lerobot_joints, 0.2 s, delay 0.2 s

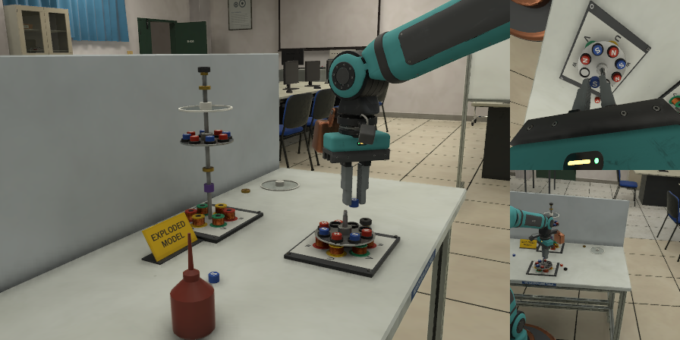R joints 16 -16 128 0 68 29, 452 -109 100, 0 0 -100, 71 71 1, 17. Camera 152 695 358, 53 -82 -23, -84 -54 -2
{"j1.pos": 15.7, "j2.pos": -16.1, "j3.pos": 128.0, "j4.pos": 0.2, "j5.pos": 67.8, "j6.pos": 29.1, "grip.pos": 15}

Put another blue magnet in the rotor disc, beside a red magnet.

{"j1.pos": 18.7, "j2.pos": -15.7, "j3.pos": 132.2, "j4.pos": 0.0, "j5.pos": 63.5, "j6.pos": 24.2, "grip.pos": 9}
